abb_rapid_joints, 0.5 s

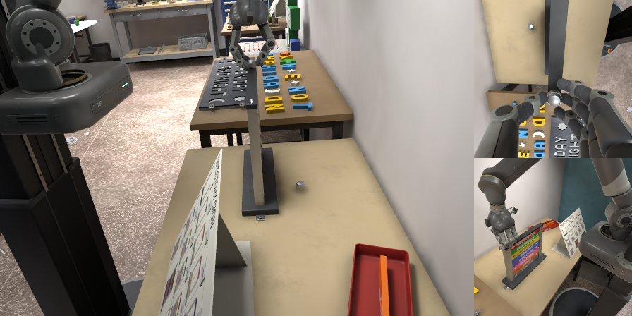R joints -35 29 15 101 -25 60 -150, 439 395 341, 0 0 -100, -99 -12 0, 24, tips 0 -23 176, 30 16 177, 0 25 179, -30 13 177. Torso joints 892. Base. Camera 607 -716 623, -19 86 -48, 98 17 -9
MoveAbsJ [-34.7,29.4,14.7,100.9,-25.2,59.7,-149.7], vmax, fine, tool0;
g_MoveTo 24.4;
Set_thumb [0.0,-22.8,175.6];
Set_index [30.3,16.3,176.9];
Set_middle [0.0,24.9,178.8];
Set_ring [-30.3,13.1,176.5];
Set_torso [891.9];
Set_base [0.0,0.0,0.0];

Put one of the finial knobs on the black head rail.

MoveAbsJ [-44.7,28.3,1.8,101.9,-16.3,58.2,-95.7], vmax, fine, tool0;
g_MoveTo 9.7;
Set_thumb [0.0,-14.6,172.8];
Set_index [30.3,16.2,176.9];
Set_middle [0.0,12.9,175.6];
Set_ring [-30.3,13.8,176.6];
Set_base [0.2,0.0,0.0];
